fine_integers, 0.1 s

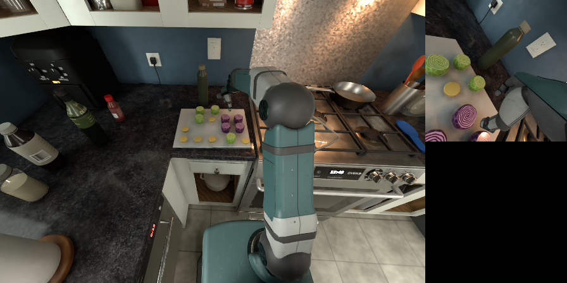R 714 95 1019, 3 -12 -99, 96 29 -1, 39, tips 15 9 124, 15 84 125, 6 44 74. Base. Head 0 50. Camera 17 173 1539, 64 0 -77, 0 -100 0
71374,9546,101940,18203,24442,-1161,3946,1493,923,12440,1530,8379,12514,611,4359,7413,0,0,0,16,8729

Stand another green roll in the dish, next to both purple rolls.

74492,13837,101071,17721,24799,-990,4034,1514,836,12439,1533,8399,12515,613,4376,7384,-1,0,-1,22,8729
